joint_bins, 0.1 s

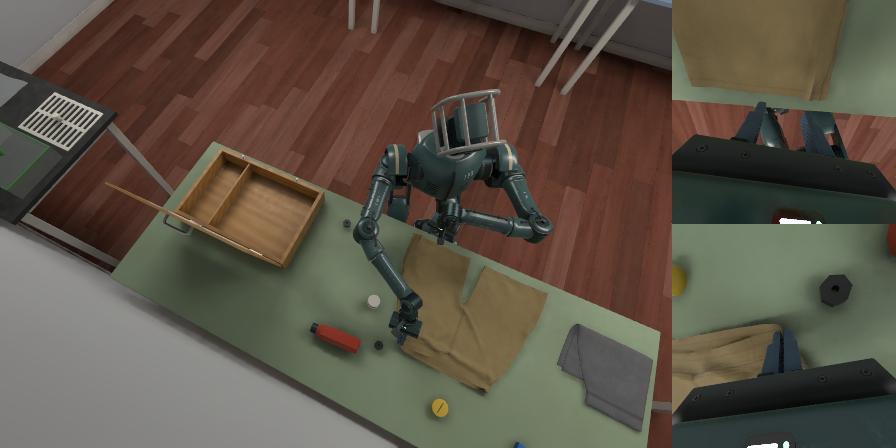R joints 94 25 -102 60 -106 61 68, 705 -209 825, 52 -9 -85, -40 -90 -15, 3. L joints 101 9 -83 111 104 -94 -111, 298 -39 899, -1 0 -100, -56 -83 1, 49. Torso joints 246. Base. Camera 837 -437 2235, -40 -1 -91, 1 100 -1

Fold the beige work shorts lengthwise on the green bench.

128 128 128 129 127 129 132 4 128 128 128 128 128 128 128 115 128 127 123 130
